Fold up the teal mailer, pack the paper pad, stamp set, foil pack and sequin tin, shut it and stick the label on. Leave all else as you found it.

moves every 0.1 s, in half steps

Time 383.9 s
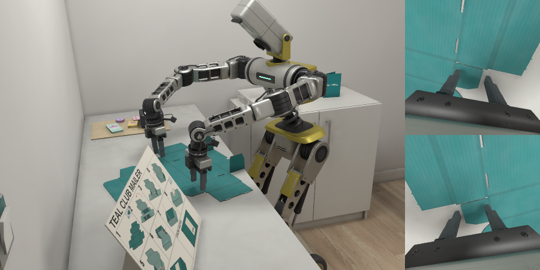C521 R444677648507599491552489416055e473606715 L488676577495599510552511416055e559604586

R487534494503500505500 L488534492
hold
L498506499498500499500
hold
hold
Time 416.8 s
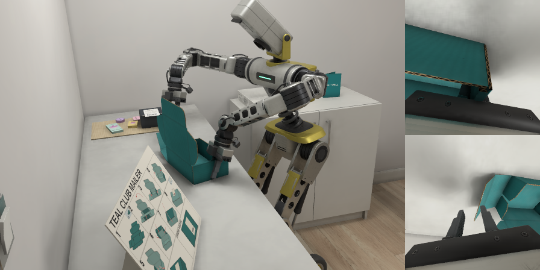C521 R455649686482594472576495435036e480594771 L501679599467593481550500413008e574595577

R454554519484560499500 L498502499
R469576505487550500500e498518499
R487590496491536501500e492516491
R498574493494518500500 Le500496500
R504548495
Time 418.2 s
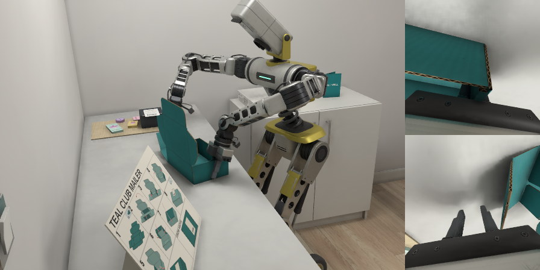C521 R450669686472591471550487414036e479600771 L501679599467592481550500413008e573594577

R500500500
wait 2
R517488468489500494500
R535474436478500489508
R539468431475500486500
R534468439474500483508
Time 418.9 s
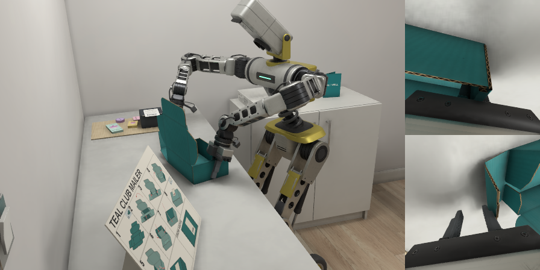C521 R456665676479589459548473417044e478600768 L501679599467592481550500413008e573594577

R530460447472500483500
R529456448470500482512
R530478447468500483500
R530506445468500483514
R532526447468500481500e493522483 L498504499499500502500
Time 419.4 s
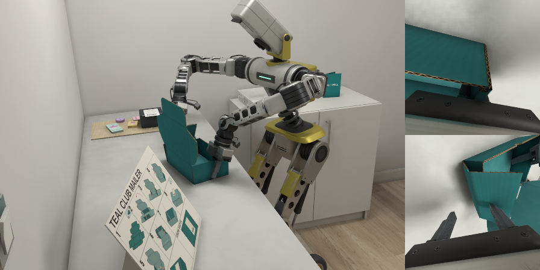C521 R465659661492576436541444428078e477603767 L501679599467592481550500413008e573594577

R529532448473500485500
R532524445497498497500
R535510444518498510490
R527504456527500515500
R514508475527500515500
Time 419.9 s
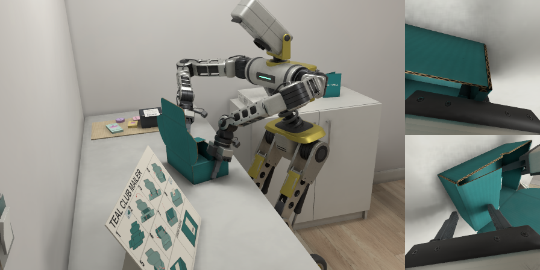C521 R473663648493576436541443428068e472605753 L501679599467593481550500413008e573594577

R507512485526500517500
R504516489526500517496
R502518494531500516500e493478437
R500522500532500517494e496476434
R497524503534500519500
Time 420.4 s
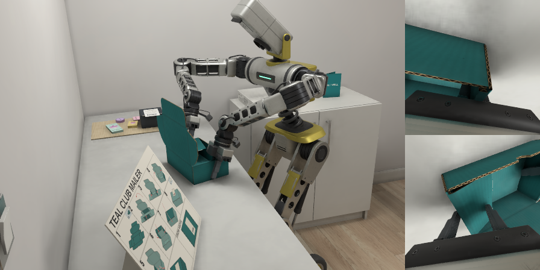C521 R474667645480588457548471417058e470600737 L501679599467593481550500413008e573594577

R496524505532498519492
R496516505527500515500
R499512504522500511496
R496510505518500510500
R496514505516500509496
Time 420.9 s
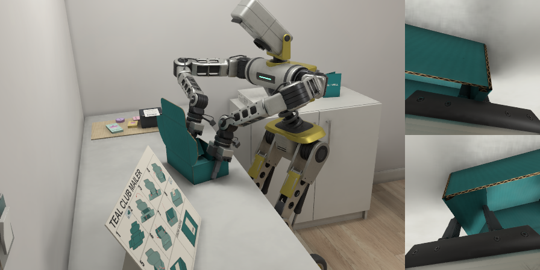C521 R474670646468592478550497414046e471598724 L501679599467593481550500413008e573594577

R496520507515500507500
R493528508509500505490
R493530508500500500500
R498530508492500493490
R496518507492500493467
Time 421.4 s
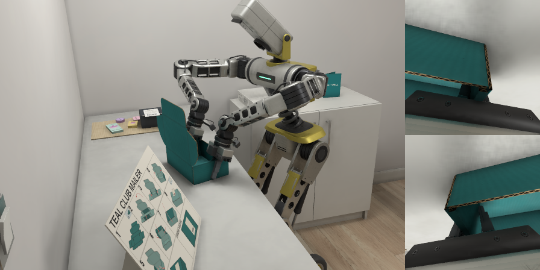C521 R472675648466592481550501414026e471600723 L501679599467593481550500414008e573594577

hold
R498516506
R498514508
R501510504e501496498
R498506506
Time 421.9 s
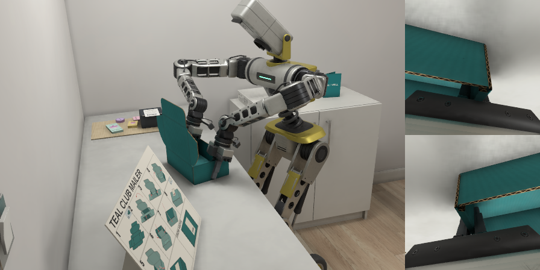C521 R471675650466592480550500413008e470599725 L501679599468593480550499414008e574594577

R498502506
R499500504
hold
hold
R500512500501498498509
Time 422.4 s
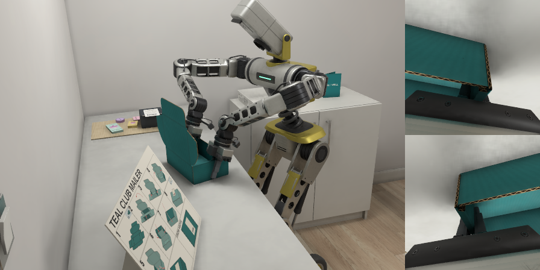C521 R471675650466592480550500413008e470599726 L501679600467593481550500414008e573594577

R503524499
R503532499
R503536499
R501534498
R501534498
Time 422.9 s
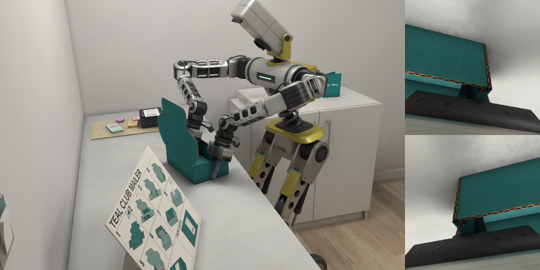C521 R471679650466592481550500413010e470601725 L501679600468593481550500414008e573594577

R500530500500500500509
hold
hold
hold
hold
hold
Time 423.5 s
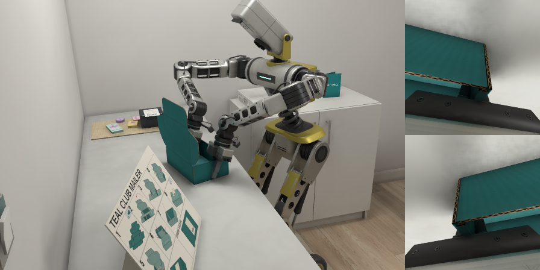C521 R471679650467593481550500413010e471602725 L501679600468593481550500414008e573594577

R498502499500500500500 L498502499500500500500
hold
hold
hold
R500500500500500500500 L500500500
hold
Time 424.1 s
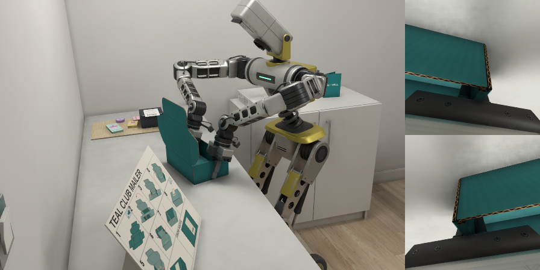C521 R471679650468593482550500414010e470601725 L501679599468593481550500414008e573594577

hold
hold
hold
R498500499500500500520 L500500500500500500521
hold
hold
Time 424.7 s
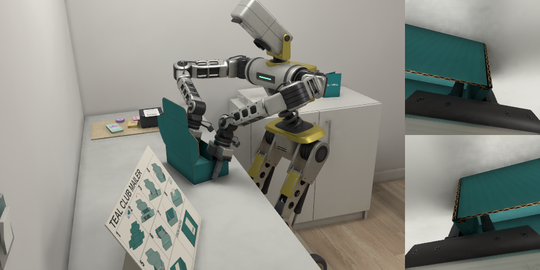C521 R471679650469593482550500414029e470601725 L501679600468593481550500414029e574594577

hold
R501490498499500504500 L498484499499500502500
R499470497496500505500 L496450499499500504500
R500436500 L496412499
R499402502 L499386497e527438502
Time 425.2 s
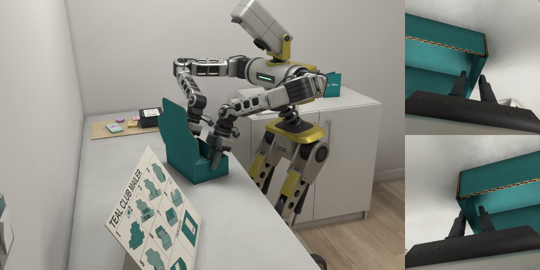C521 R471669650467592480550500414029e470598727 L501665599466592481550500414029e576589576

R488394517500506500500 L500392494499516496500e528444503
R470412549502516501500 L502420492496542486500
R452444579502530501540e505472569 L502444486495560482510
R440474596501544503540e507486571 L502452480495568482500
R435492605501552504540e509498570 L504452474493568481500
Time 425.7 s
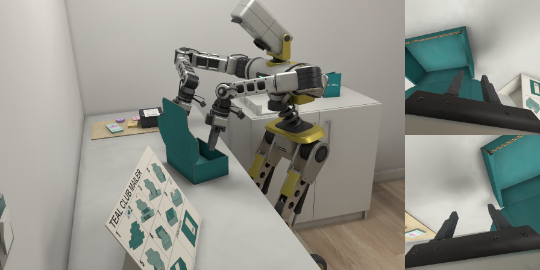C521 R460652668461592490526501403078e472588742 L502645596472596492506494400039e583580576

R430498606501554504511e512502569 L505454472493568481500
R422500601503554503500 L505456470493568481500
R413500590503554503500 L504458468494568479500
R406502583501554503500 L503458470494568479500
R401504580501554503500 L505458470495568482500
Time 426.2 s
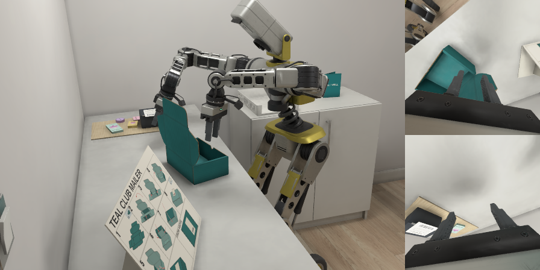C521 R436652694460591512475502403080e474591756 L503633587488599501444494417039e582579577

R399502579503554505500e499506502 L506458468495568482500
R400502577503554505500e497502491 L506458468493568481500
R398502575501554504500e494502479 L503466476494552486500
R400504575501552504500 L501484490498526493500
R407502573503550505500
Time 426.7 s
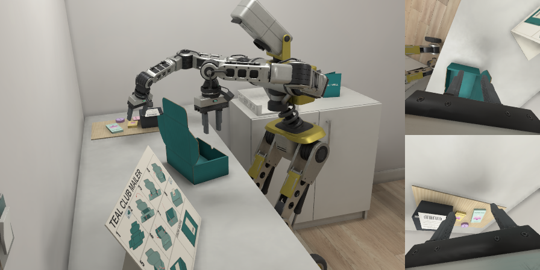C521 R409652715468589532431501428080e473593753 L504625582500600501414500449039e576578580

R419504569503544503500
R428508567501540504500
R436516582501528504500
R445522594501514503500
R464514566
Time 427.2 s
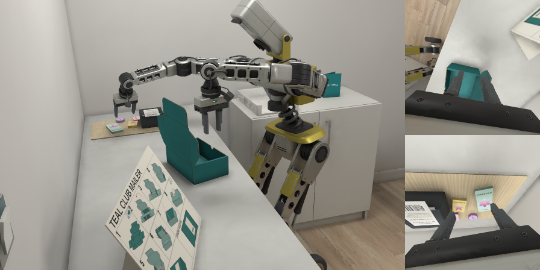C521 R392656737478588541413501450080e470599743 L504625582500600500414500449039e576578580

R486504523
R496500499
R499500497
L500500500
hold
L503500499
